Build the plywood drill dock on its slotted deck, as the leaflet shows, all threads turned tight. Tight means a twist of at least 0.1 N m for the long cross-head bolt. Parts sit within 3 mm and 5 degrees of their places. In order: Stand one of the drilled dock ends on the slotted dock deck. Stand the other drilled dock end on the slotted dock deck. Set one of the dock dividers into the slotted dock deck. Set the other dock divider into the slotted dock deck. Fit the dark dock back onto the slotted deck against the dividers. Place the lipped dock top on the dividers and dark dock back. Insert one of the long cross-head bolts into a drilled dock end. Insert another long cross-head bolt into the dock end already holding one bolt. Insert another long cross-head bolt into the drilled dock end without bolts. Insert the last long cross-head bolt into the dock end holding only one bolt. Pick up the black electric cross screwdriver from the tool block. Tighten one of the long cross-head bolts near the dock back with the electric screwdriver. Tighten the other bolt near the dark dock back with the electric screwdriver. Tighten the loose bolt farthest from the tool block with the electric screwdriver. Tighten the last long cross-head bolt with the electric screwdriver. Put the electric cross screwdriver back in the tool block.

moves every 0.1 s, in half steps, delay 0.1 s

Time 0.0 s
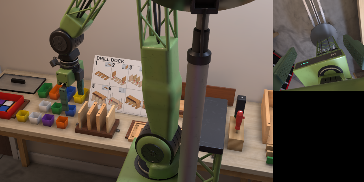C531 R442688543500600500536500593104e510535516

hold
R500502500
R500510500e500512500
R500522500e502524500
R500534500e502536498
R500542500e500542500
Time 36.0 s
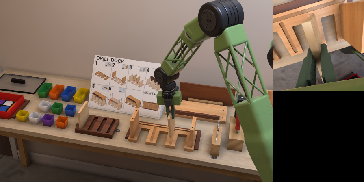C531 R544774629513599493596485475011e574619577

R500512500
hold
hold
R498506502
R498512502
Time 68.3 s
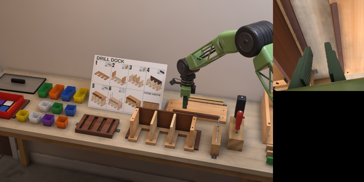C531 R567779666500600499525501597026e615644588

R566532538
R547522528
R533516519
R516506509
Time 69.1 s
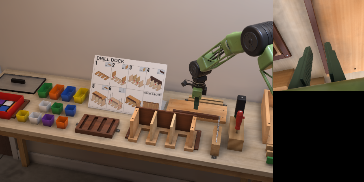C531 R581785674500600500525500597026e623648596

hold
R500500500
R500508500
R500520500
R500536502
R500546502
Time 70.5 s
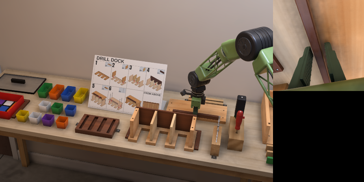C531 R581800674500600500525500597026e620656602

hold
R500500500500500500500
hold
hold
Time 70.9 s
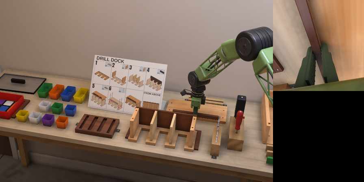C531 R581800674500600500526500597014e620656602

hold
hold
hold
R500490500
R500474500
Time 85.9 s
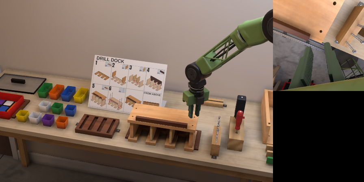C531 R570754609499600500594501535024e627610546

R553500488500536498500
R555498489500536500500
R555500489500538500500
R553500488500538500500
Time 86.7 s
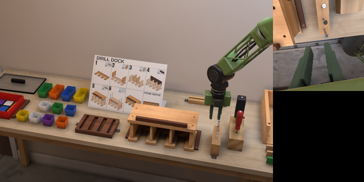C531 R591754604500600500599500485024e638605543

R517498495498512500500
R507500497
R504502501500502500500
R500500500
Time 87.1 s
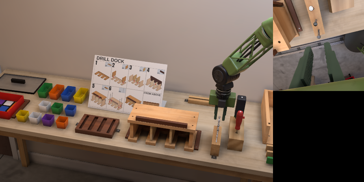C531 R596754604500600500597500475024e641604542

hold
hold
hold
R500510500
R500520500
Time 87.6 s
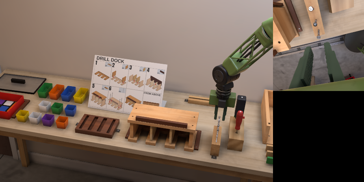C531 R596754604500600500597500475024e640604542

R500538502
R500552500
R500562500
R500558500
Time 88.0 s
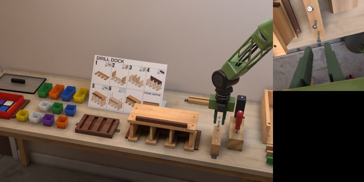C531 R596761604500600500597500475024e637607547

R500542500
R500526500
hold
R500504500
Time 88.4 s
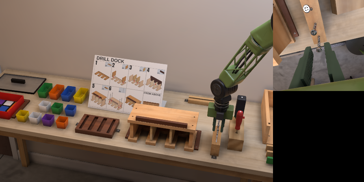C531 R596771604500600500597500475024e633611553

R500500500500500500475
hold
hold
hold
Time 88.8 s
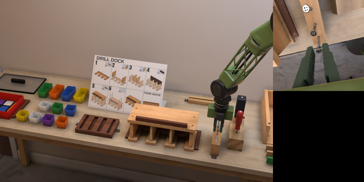C531 R596771604500600500597500475010e633611553

hold
hold
hold
hold
R500492500
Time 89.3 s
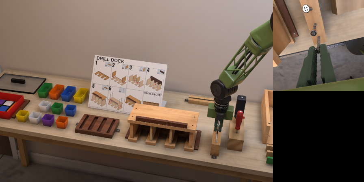C531 R596771604500600500597500475009e633611553

R500478500
R502458500
R500438500
R498418500
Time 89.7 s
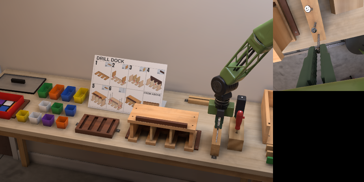C531 R596763604500600500597500475009e637607547

R493404503
R480402508
R460408514
R436426524
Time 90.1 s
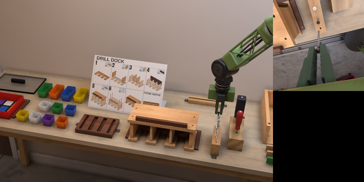C531 R591742605500600500597500475009e643601537

R421442529
R416458532
R421468529
R438480524
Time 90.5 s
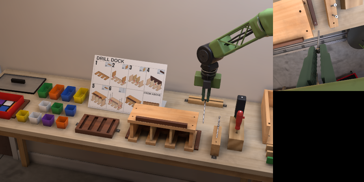C531 R574732611500600500597500475009e636604539

R454496517
R473518511
R489536506
R497536504
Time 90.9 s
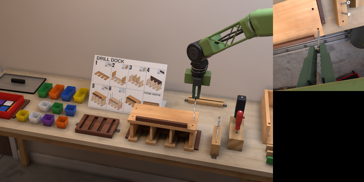C531 R568735614500600500597500475009e631607542

R500524498
R500514498
hold
hold
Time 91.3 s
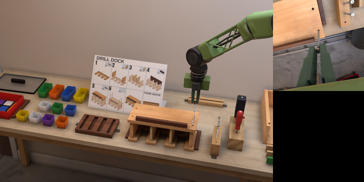C531 R567738614500600500597500475009e630608543

hold
R500502500
R500506502
R500508502
R500510502
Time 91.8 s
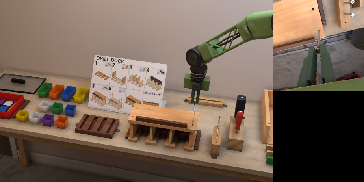C531 R567739614500600500597500475009e629608544

R500510500
R500512500
R500512500
R500510500
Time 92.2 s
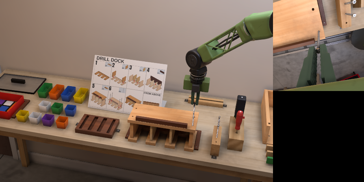C531 R567742614500600500597500475009e628609545

R500510500
R500510500
R500510500
hold
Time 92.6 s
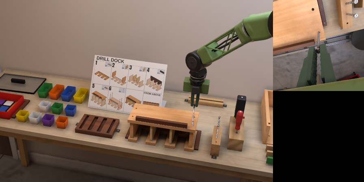C531 R567744614500600500597500475009e628610546

hold
hold
R500508500
R500518500
R500534500
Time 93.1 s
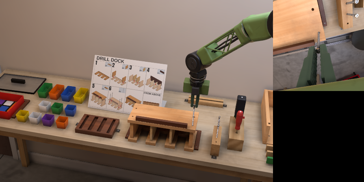C531 R567745614500600500597500475009e627610547

R500550500
R500566500
R500574500
R500572498
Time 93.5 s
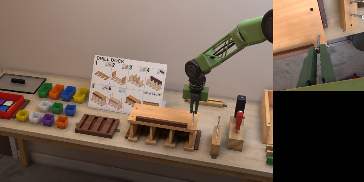C531 R567755614500600500597500475009e624614550

R500562500
R502546500
R502532500
R500518500
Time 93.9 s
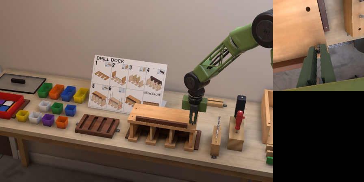C531 R568769614500600500597500475009e618620557

R500510498
R498504500
hold
hold
R500500500
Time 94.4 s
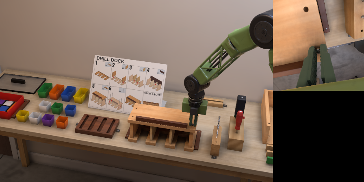C531 R568771614500600500597500475009e617620557

hold
hold
hold
R500500500
hold
hold
hold
R500500500500500500514
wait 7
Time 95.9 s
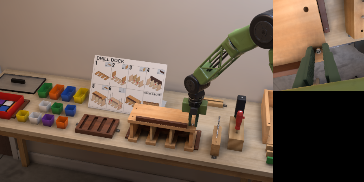C531 R568771614500600500597500475023e618620557

R500498500
R498490500
R500478500
R506458499
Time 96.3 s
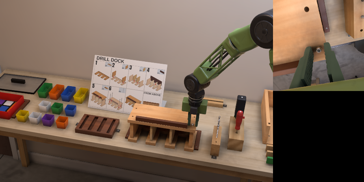C531 R568769614500600500597500475023e618619556

R516442499
R537440497
R562452496
R585468495
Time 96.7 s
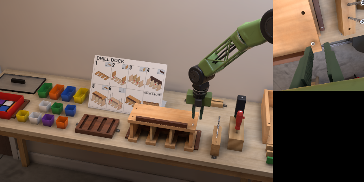C531 R574758614500600500597500475023e624614552

R595482493
R589490494500500498500
R572492496
R550496496
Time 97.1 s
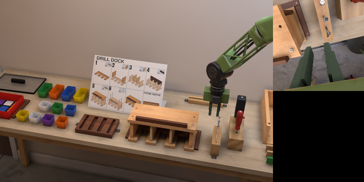C531 R592754613500600500597500475023e637607548

R531498498
hold
hold
R500500500
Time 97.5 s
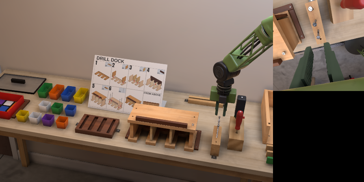C531 R598754612500600500597500475023e641606547

hold
hold
R500502500
R500510500
R500520500
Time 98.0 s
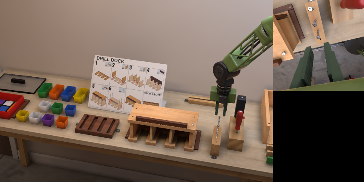C531 R598754612500600500597500475023e641606547

R500538502
R500552500
R500560500
R500556500
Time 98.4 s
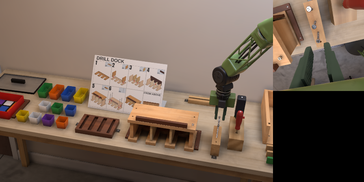C531 R598763612501600500597499475023e637610553

R502542500
R500526500
R500512500
hold
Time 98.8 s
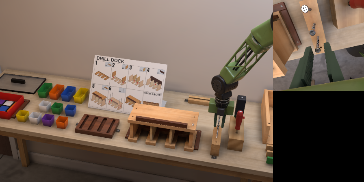C531 R598771612501600500597499475023e634613557

hold
R500498500500500500476
hold
hold
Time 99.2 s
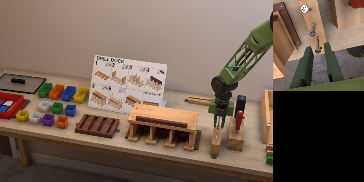C531 R598771612501600500597500475016e634613557

hold
hold
hold
hold
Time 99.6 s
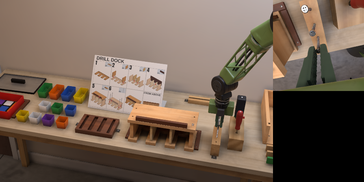C531 R598771612501600500597500475009e634613557

hold
R500490500
R500478500
R500456500
R500436500
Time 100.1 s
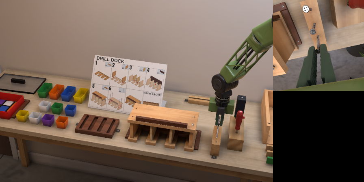C531 R598766612500600500597500475009e636611554

R498416502
R493404505
R478402516
R461410529
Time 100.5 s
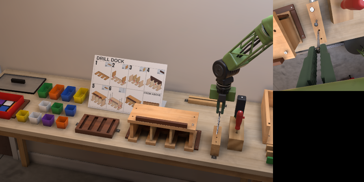C531 R596747614500600500597500475009e643604544

R442428543
R430446553
R423460556
R428470553
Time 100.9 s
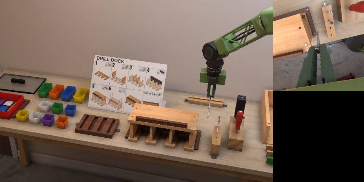C531 R582733624501600500597499475009e638606546

R442482543
R459494532
R476518518500500502500
R488536508
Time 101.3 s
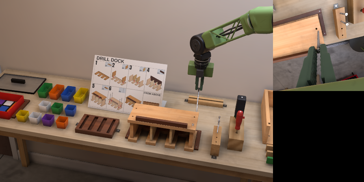C531 R573732631500600500597500475009e632611551

R495538503
R498526500
R500512498
hold
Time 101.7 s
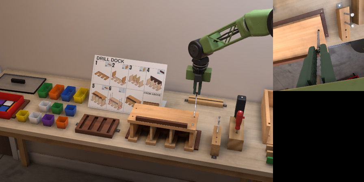C531 R572738631500600500597500475009e630612554

R500500500
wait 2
R502504500
R502506500
R502508500
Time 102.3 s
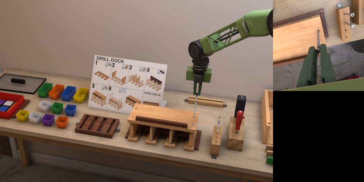C531 R572739632500600500597500475009e630613554

R500510500
R500512500
R500512500
R500510500
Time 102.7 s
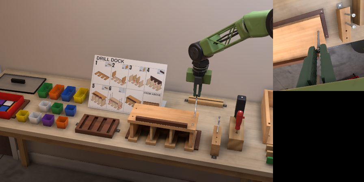C531 R572741631500600500597500475009e630613555

R500510500
R500512500
R500512500
hold
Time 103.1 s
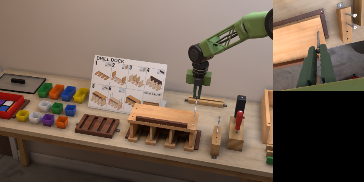C531 R572744632500600500597500475009e629614556

hold
hold
R500508500
R500518500
R500536500
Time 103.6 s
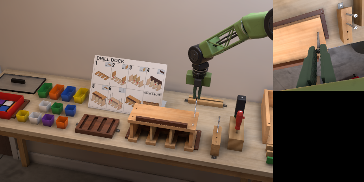C531 R572745632500600500597500475009e629614556

R498550498
R498566500
R498574500
R500572500
